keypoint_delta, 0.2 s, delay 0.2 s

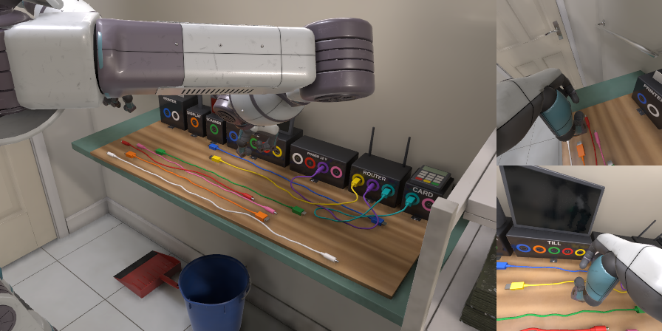R 17 642 1158, -17 96 21, 86 4 51, 12, tips 24 35 134, 26 81 135, 8 54 93. L -406 582 1346, 14 96 24, 83 2 -56, 11, tips 24 -36 133, 26 -81 135, 8 -54 93. Base. Camera 730, 0 51 86, 100 0 0

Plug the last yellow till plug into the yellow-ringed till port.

R436506556488498488484496509t500500500i500500500m500500500 L500499500497500503504501498t500499499i500500500m500500500 B500500500
